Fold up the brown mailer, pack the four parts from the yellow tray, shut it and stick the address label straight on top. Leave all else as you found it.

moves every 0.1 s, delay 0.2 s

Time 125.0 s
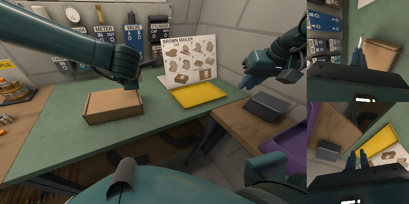C544 R580554324507594534402500521014e628538264 L476554346488557581508582443000e421491274 E487542

B498501534
B499501525
B500501515
hold
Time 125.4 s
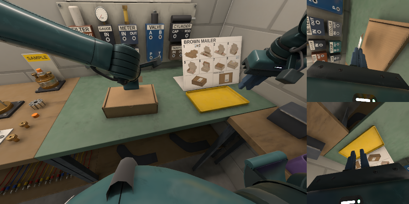C544 R580554324507594534402500522014e628538264 L476554346488557581508582443000e421491274 E487542

hold
hold
hold
hold
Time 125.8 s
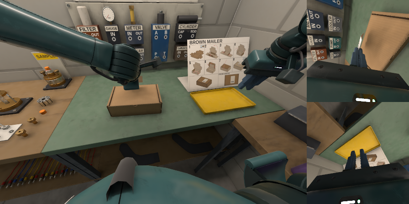C543 R580554324507594534402500521014e628538264 L476554346488557581508582443000e421491274 E487542

R478501516497497500510 L506509502500502500500
R456502531494495500500 L511518504500503500500
R445504539492493500500 L509522503501503500500
R447503538493493500500 L505518499503502500500
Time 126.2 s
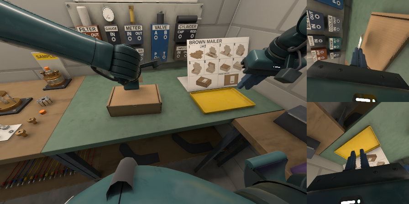C543 R577554326507594533402500520018e627537269 L477555346489557581507582443000e421492275 E487542

R447502537493494501500 L504514495504501500500
R447503537493494501500e455487547 L502513494504500500500
R447503537493493501500e452481540 L500512493504500500500
R447502537494493501500e449481535 L500512492505500500500
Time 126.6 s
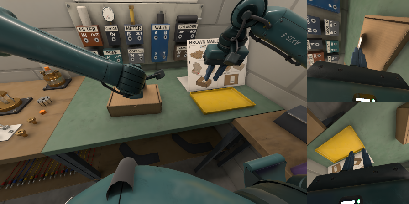C543 R554555342504597522401501510024e611531294 L480564346491554583505584446000e424496279 E487542

R446503535494493501500 L501512493505500500500
R444505531493493501500 L501513494504500501500
R444508522495495500500 L500513495503500501500
R443511514497496500500 L501513494503500500500
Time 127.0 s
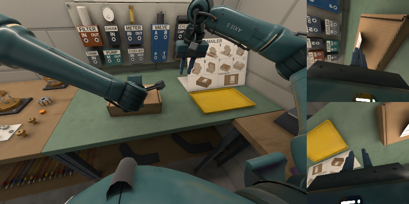C543 R531556357501599511400501500024e589525310 L481569343491549587505587452000e426499281 E487542

R444513506498497500500 L500513494504500500500e509507506
R445515501498497501500 L500513495504500500500
R444516498498497501500 L501508497
R445517498498498500500
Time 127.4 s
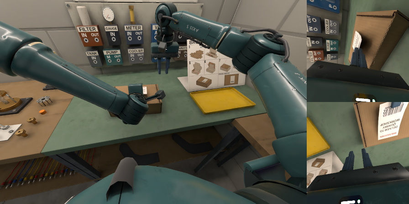C544 R507561363501600504400501494024e565525318 L481574341491544589505590456000e429502284 E487542

R453519497498498500500
R464524497
R481528498
R494528499
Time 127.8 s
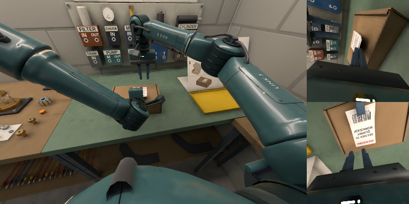C543 R484568362501600500400501490024e544527319 L481576340491542590505591458000e431503285 E487542

R500522500
R501515500
R500507500
hold
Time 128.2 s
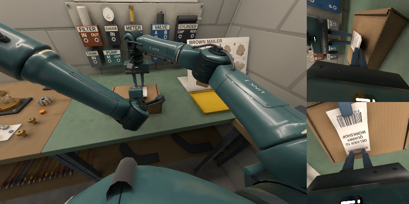C544 R479579361500600500401500490024e540533319 L481576340491542590504591458000e430503285 E487542

R500502500
hold
hold
hold
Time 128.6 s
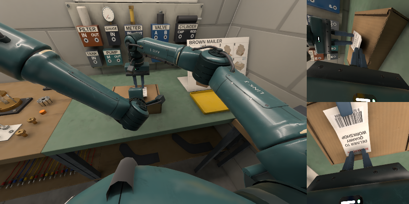C543 R479581361500600500401500490024e541534319 L481576340491542590504591458000e430503285 E487542

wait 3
L501499500500500500512
hold
L501498500
L500498498
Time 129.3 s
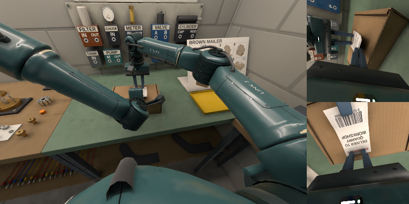C543 R479581361500600500401500490024e541534319 L481576340491542590504591458004e430503285 E487542

L500499488
L501499478
L502499473
L503501474
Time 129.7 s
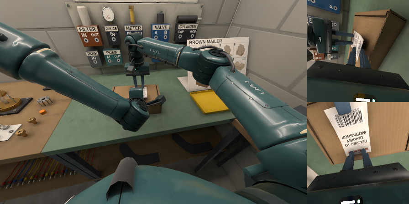C543 R479581361500600500401500490024e541534319 L481576338491542590504591458012e431503285 E487542

L503509481502499501500
L502519491504499501500e521512509
L502525498505500500500
L502525502506500500500
